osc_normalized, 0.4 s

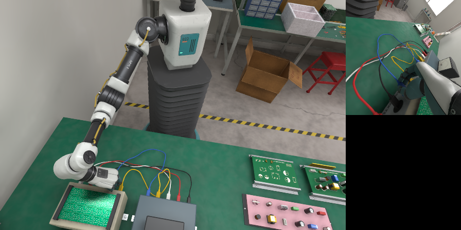R 495 -445 72, 9 -5 -99, 15 99 -4, 8, tips 17 36 124, 24 60 126, 6 59 126, -10 42 58, -21 41 52. Base. Camera 786 -322 870, -58 23 -78, 28 96 8

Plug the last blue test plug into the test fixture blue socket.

[0.015, -0.017, 0.005, -0.018, -0.026, 0.047, 1.00, 0.000, 0.002, -0.006, 0.001, -0.001, 0.000, -0.003, -0.007, -0.006, 0.001, 0.006, -0.009, 0.000, 0.000, 0.000, 0.000, 0.000, 0.000]
